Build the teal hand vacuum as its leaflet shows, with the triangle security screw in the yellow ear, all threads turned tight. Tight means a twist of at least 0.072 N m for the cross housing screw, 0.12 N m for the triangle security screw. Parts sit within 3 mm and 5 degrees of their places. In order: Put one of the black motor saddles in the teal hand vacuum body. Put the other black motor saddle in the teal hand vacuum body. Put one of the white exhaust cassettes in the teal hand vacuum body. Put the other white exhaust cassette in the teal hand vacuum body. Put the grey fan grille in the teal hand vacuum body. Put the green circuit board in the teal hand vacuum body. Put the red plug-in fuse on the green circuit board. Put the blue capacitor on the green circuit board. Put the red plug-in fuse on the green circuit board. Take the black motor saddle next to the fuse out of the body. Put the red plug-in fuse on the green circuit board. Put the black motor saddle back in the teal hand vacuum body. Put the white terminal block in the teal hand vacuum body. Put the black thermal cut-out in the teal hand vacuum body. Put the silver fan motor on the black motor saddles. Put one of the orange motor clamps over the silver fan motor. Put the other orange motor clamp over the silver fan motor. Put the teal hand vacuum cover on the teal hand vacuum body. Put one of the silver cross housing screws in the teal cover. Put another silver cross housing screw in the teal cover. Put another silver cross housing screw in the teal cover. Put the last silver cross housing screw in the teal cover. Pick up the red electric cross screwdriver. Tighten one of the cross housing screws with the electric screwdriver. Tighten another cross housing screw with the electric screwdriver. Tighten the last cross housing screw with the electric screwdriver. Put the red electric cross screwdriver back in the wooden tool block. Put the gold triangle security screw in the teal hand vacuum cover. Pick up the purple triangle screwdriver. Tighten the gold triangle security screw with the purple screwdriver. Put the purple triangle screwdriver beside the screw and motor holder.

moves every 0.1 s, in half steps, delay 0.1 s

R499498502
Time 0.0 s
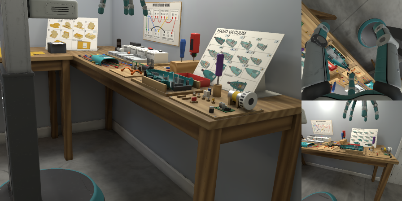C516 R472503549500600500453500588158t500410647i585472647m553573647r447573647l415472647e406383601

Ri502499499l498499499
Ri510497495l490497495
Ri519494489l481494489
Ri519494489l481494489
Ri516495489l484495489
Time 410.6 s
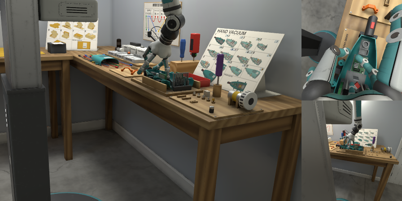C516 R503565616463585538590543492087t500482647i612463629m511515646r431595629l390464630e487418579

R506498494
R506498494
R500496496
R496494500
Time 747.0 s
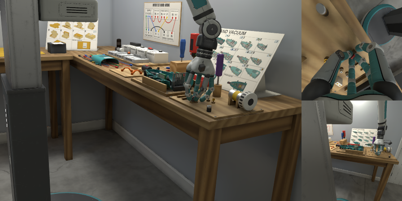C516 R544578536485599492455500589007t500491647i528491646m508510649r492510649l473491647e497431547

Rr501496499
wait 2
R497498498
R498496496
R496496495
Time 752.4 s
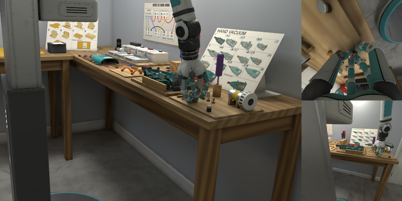C516 R543577535517598510449500586005t500491648i528491646m505509648r492509649l473491647e491423538

Rt500503498
Rt500501498
Rt500501498
hold
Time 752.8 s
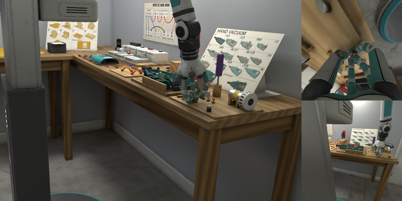C516 R543578535517598510449500586005t500489648i528491646m505508648r492508649l473491647e491423538

Rt500505497
Rt500507497
hold
Rt500505499m500499500
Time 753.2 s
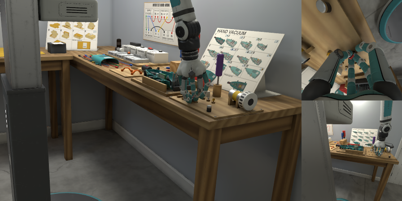C516 R543578535517598510449500586005t500490647i528491646m505508648r492508649l473491647e491423538

hold
R502498501t500505499
R503498502t500506497
R505500503t500507496
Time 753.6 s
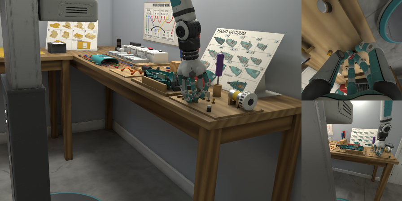C516 R543577535517598510449500586005t500490648i528491646m506509648r493509649l473491647e491423538

R505500503t500506496
R503502502t500505497
R499506502t500504497
hold
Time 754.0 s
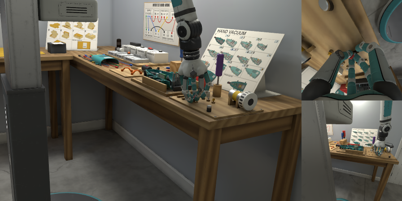C516 R544577536517598510449500586005t500491648i528491646m506508648r493509649l473491647e492423539

R498506499
R497506498t500506496
R495506497t500507496
R495506497t500508496
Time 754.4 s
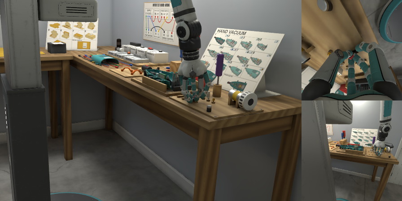C516 R543578536517598510449500586004t500491647i528491646m504508647r492508649l473491647e492423538

R495506497t500507497m501499500
R495508497t500505498
R494508499t500505499m501499500
R494506499
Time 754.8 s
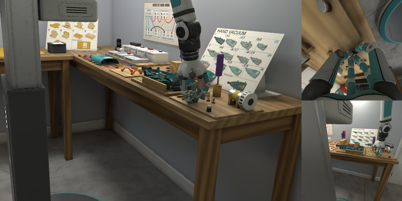C516 R543578535517598510449500586005t500491647i528491646m503509647r491508649l473491647e492423538

hold
Rt500506497
hold
R496506500t500503498
Rt500500498
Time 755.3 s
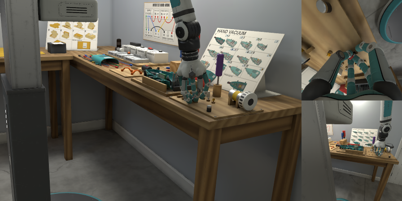C516 R543578535517598510449500586005t500491648i528491646m502509647r491508649l473491647e492423538

Rt500499499
Rm502499501
Rt500503498m502500501
Rt500506497m501500501
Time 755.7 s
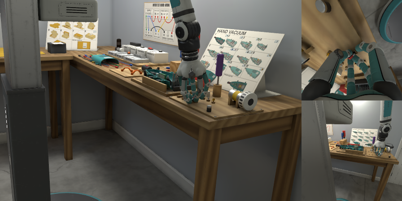C516 R543578535517598510449500586006t500489648i528491646m502508646r490507649l473491647e492423538

R497504498t500508497
R497498498t500506498
R495494497t500505499
R492494498t500506498
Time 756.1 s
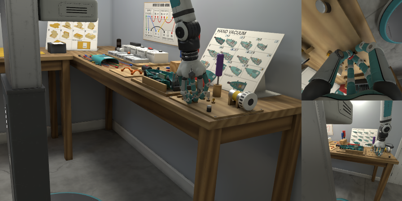C516 R543578535517598510449500586005t500490647i528491646m503509647r491508649l473491647e491423538

R490494496
R490496496t500506496
R490498496
R492500498t500502498
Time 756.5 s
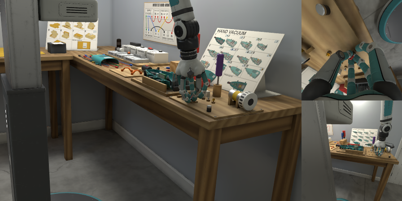C516 R541577534517598510449500586006t500492647i528491646m504510648r491509649l473491647e491422537

R495500497t500502497
R495500497t500502498
R495500497499500502500
R494500499t500503499
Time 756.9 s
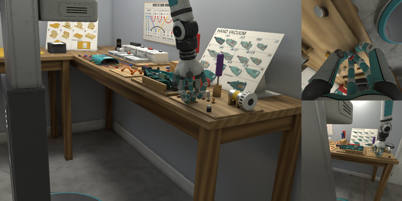C516 R540577534517598510449500586006t500491646i528491646m505510648r492509649l473491647e491422537

R496500500t500504499
R496500500t500505499
R497500498
Rt500504499
